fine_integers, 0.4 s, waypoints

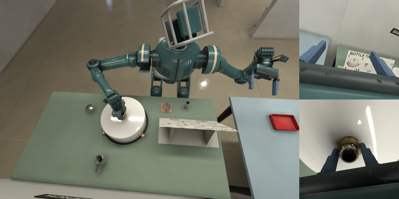R 379 -352 883, 1 0 -100, -99 12 -1, 53. L 323 402 1159, 95 -19 -24, -16 -97 16, 110. Base. Camera 723 -113 1736, -48 -6 -87, -6 100 -3
37920,-35189,88340,-20736,23509,-70,5312,32343,40225,115923,23074,-356,17830,11000,0,0,0

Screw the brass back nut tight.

37947,-35251,88365,-20593,23633,-87,7712,32361,40206,115931,23077,-359,17829,11000,-17,0,4
